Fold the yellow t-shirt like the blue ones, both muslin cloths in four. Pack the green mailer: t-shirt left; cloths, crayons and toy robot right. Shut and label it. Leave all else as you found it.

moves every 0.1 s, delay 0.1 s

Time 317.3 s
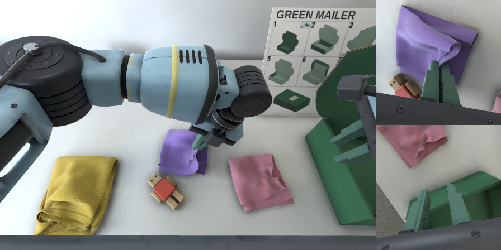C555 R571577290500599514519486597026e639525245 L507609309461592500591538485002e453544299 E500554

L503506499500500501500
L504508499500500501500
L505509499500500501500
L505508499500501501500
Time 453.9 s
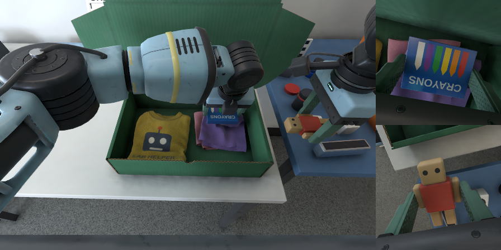C555 R566582307500600500504500600059e630525263 L527608337500597526600500497089e453546299 E500554

hold
L500500500
L500501500
L500503500
L500503500
L500504500
L500504500
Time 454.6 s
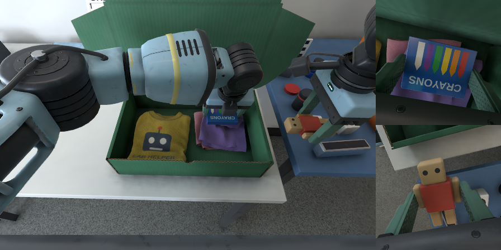C555 R566582307500600500504500600059e630525263 L527609337500597526600500497089e453546299 E500554

L499504500
L499504500
L500505500
L500505500
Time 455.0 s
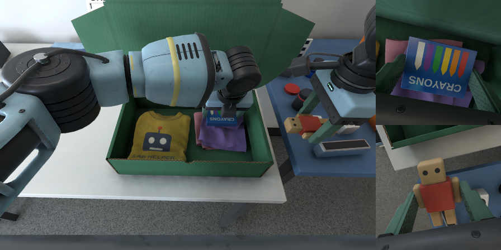C555 R566582307500600500504500600059e630525263 L527611337500597526600500497089e453548299 E500554

L500504500500500499500
L499503500
L500502500
L500502499
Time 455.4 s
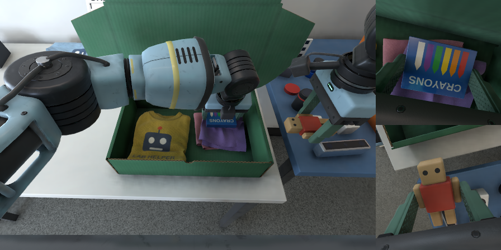C555 R566582307500600500504500600059e630525263 L526613337501597526600499497089e453549299 E500554

hold
L500501500
hold
hold
L500500500500500500510
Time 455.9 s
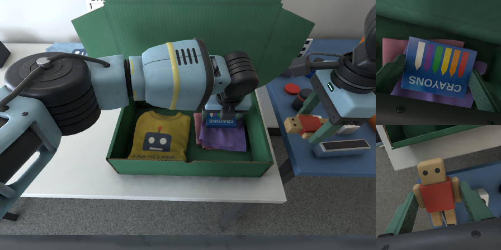C555 R566582307500600500504500600059e630525263 L527613337501597526600499497089e453549299 E500554

L500500500500500500509
hold
L500499500500500501503
hold
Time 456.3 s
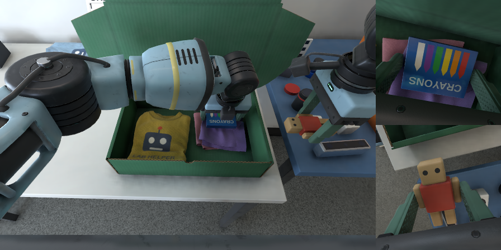C555 R566582307500600500504500600059e630525263 L527613337501597526600500497098e453549299 E500554

hold
hold
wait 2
L500494500
L500487499
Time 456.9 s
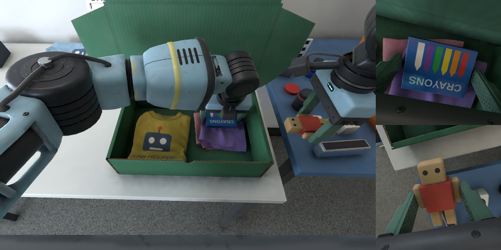C555 R566582307500600500504500600059e630525263 L527613337500597526600500497101e454549299 E500554

L500481498
L499477496500500499495e494485502
L497473494e493482503
L494470492e489482502
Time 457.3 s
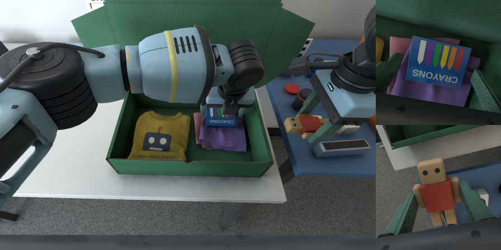C555 R566582307500600500504500600059e630525263 L526604336501597526600500497096e451542300 E500554

L489470491500500500495e484482502
L485471490
L482477490500501500496
L481480491500503500500
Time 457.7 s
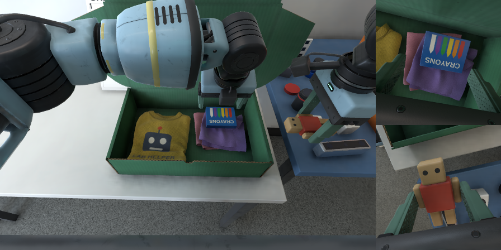C555 R566582307500600500504500600059e630525263 L522593332501596526600499497091e445537301 E500554

L477484492500504501496
L473485492500505501500
L471486492499505500496
L468487492499505500500
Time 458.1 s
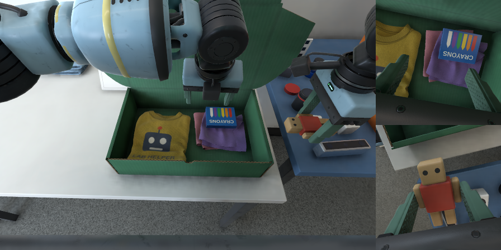C555 R566582307500600500504500600059e630525263 L512585329502596527600500491083e434533301 E500554

L466489492500505500496e464492494
L466490492500504500500
L466491493499504500496
L466493493499505501500
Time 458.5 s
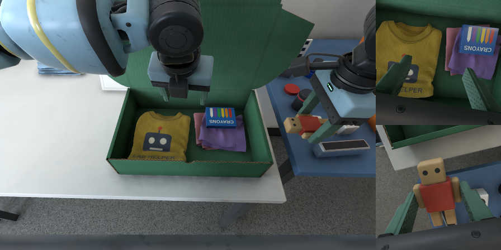C555 R566583307500600500504500600059e630525263 L496580325505596526599499483070e414530298 E500554

L467493493500506501496
L468493493500506500500
L468494493500506500496
L468495493500507500500e467498483
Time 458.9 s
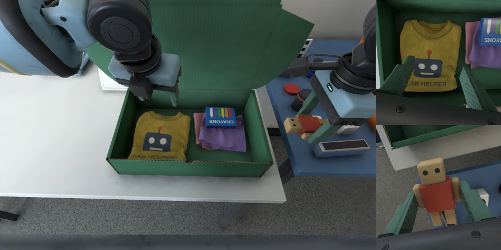C555 R566583307500600500504500600059e630525263 L481577322507596526597500475062e400530292 E500554

L468495493500507500496
L468494493499507501500
L468495494499507501496
L468497494500507500500
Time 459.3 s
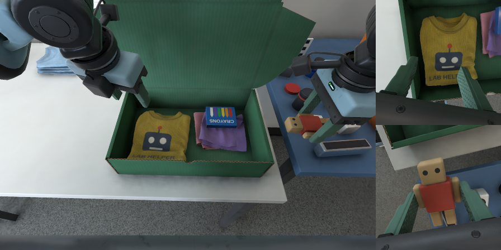C555 R566582307500600500504500600059e630525263 L467573319509597524593500464054e386530283 E500554

L468497494500507500496
L468497494500507500500
L471498495500506500496e478499477
L476499496500505501500e483499480
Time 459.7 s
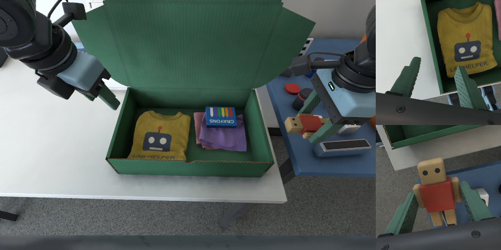C555 R566582307500600500504500600059e630525263 L455572317512596524590500456051e377531276 E500554

L482499497500504501496
L486500498500503500500
L492500499500502500496
hold
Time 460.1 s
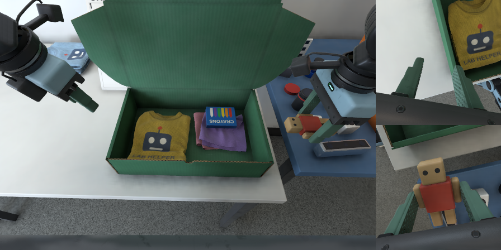C555 R566582307500600500504500600059e630525263 L446572316513596523586500450038e370532268 E500554

L500500500500500500496
hold
L500500500500500500496
hold
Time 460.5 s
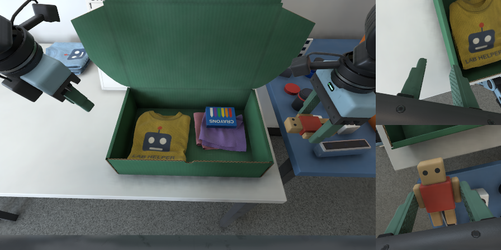C555 R566582307500600500504500600059e630525263 L445572316513596523586500449030e370532268 E500554

L500500500500500500496
hold
R499500500 L500500500500500500496
R494500501
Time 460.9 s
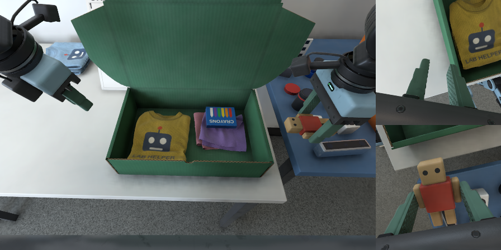C555 R566582307500600500504500600059e630525263 L445572316513596523586500449027e370532268 E500554

R489500501 L500500500500500500497
R484500502
R479501503
R476501504
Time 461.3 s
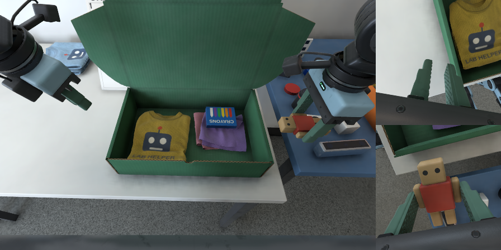C555 R561582308500600500504500600059e626524268 L445572316513596523586500449020e370532268 E500554

R474502504500499500500
R473502504e479493519
R473503504
R474503504
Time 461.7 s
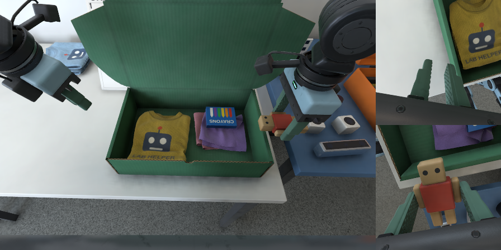C555 R551583309500600500503500600059e620522274 L445572316513596523586500449020e370532268 E500554

R474504505
R474506506
R474509506500499500500
R474513506
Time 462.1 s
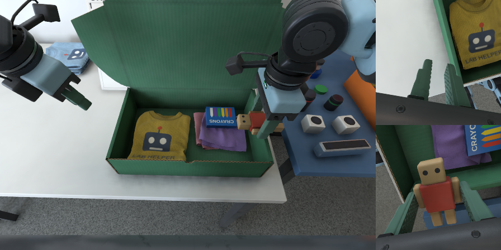C555 R538586312500600500503500600059e608523284 L445572316513596523586500449020e370532268 E500554

R474516506
R478519505e478505513
R483521504
R489521503
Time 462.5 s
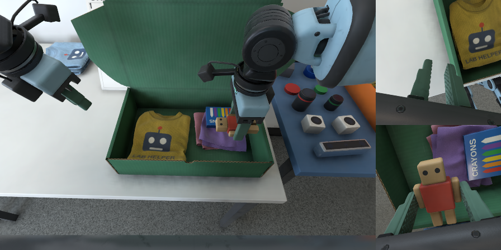C555 R528592314500600499503501600059e600525289 L445572316513596523586500449020e370532268 E500554

R493522501
R496522501
R498520500
R499516500
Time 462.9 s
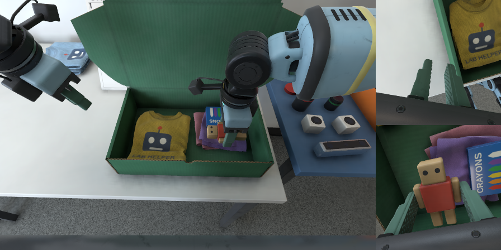C555 R525601315500600500503500600059e597530292 L445572316513596523586500449020e370532268 E500554

R499512500
R500506500
hold
hold
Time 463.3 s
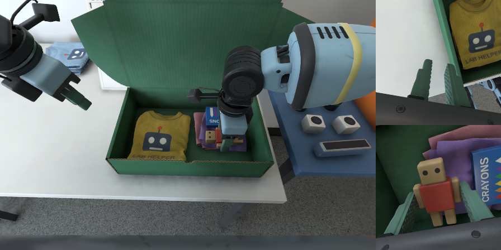C555 R524607315500600500503500600059e596533292 L445572316513596523586500449020e370532268 E500554

hold
R500501500
hold
R500502500
R500503500
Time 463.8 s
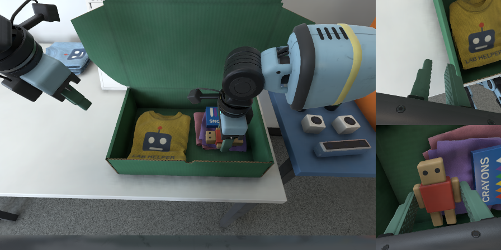C555 R524607315500600500503500600059e596533292 L445572316513596523586500449020e370532268 E500554

R500504500
R500505501
R500505501
R500505501
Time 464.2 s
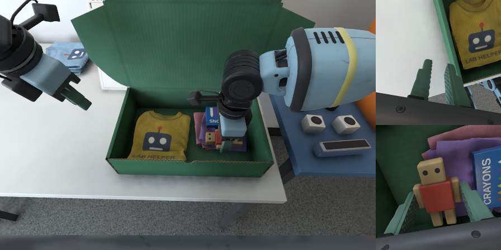C555 R524609315500600500503500600059e596534292 L445572316513596523586500449020e370532268 E500554

R500505501e500498500
R500505500
R500505500
R500505500
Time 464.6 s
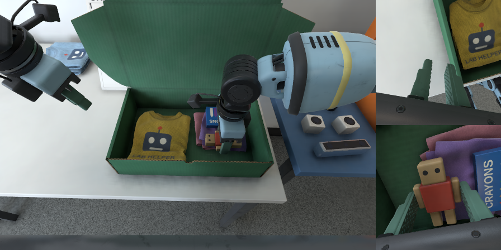C555 R524612316500600500503500600059e595534293 L445572316513596523586500449020e370532268 E500554

R500505501
R500505501
R499505500
R499504500
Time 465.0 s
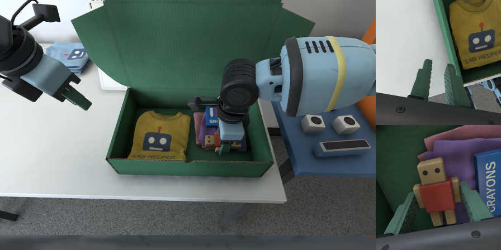C555 R524614316500600500503500600059e595536293 L445572316513596523586500449020e370532268 E500554

R500503500
R500502500
R500502500
R500500500
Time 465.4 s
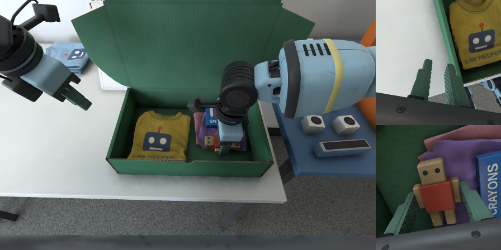C555 R524615316500600500503500600059e595537293 L445572316513596523586500449020e370532268 E500554

hold
hold
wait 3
R500500500500500500510
R500500500500501500503
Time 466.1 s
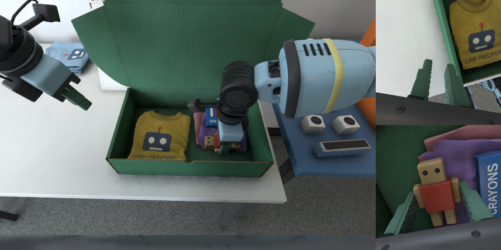C555 R524615316500600500503500600059e595537293 L445572316513596523586500449020e370532268 E500554

R500500500500501500503
hold
R500499500500500500506
hold
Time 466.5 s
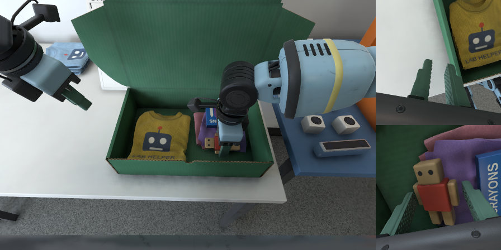C555 R524615316500600500503500600069e595537293 L445572316513596523586500449020e370532268 E500554

hold
hold
R500495500
R500489500
R500483500
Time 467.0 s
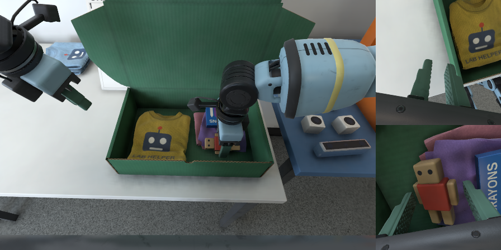C555 R524613316500600500503500600069e595535293 L445572316513596523586500449020e370532268 E500554

R500479500500500501500
R501475500501500501500
R503472500503501500497
R506470499504503500500e508480494
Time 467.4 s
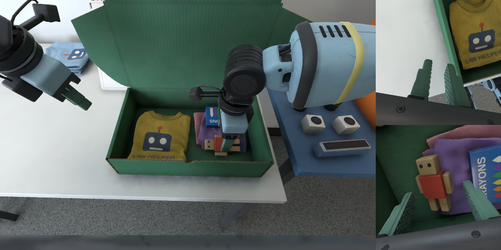C555 R524605316499600501503499600069e597532292 L445572316513596523586500449020e370532268 E500554

R509470499504504500500
R512472499504505500497
R513476498504506500492
R515478499504508501500
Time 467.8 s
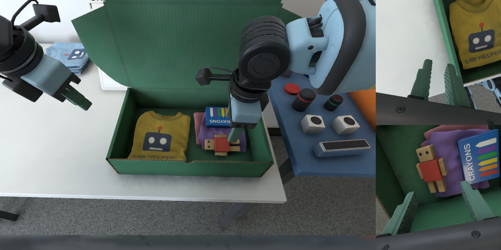C555 R529591315499600508510492599058e603523287 L445572316513596523586500449020e370532268 E500554

R517479499504509502494
R520481499504510502500
R522482499504511502494e519490483
R525483499504511502500
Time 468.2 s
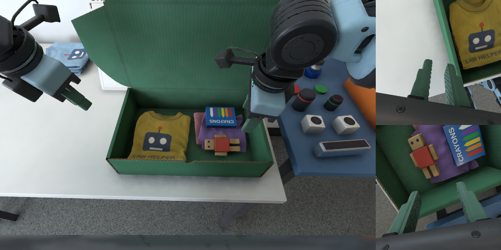C555 R536583315499599514522487597052e610520282 L445572316513596523586500449020e370532268 E500554

R527484499504511501495
R529486499504510501500
R530489499504510502496
R528491499503509502500
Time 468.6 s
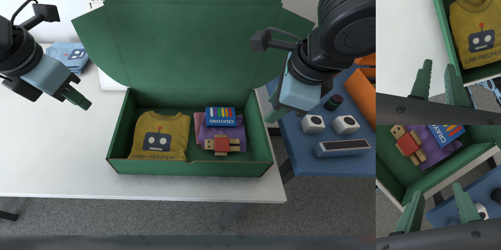C555 R547576314499598521538481591041e620518273 L445572316513596523586500449020e370532268 E500554

R525493499503508501500
R520495500502506500500
R516497500502504500500e510500487
R509499500501502500500
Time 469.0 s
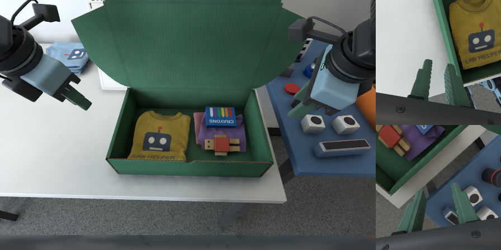C555 R559572314500597525550478584037e629520263 L445572316513596523586500449020e370532268 E500554

R503500500500501500497
hold
hold
hold
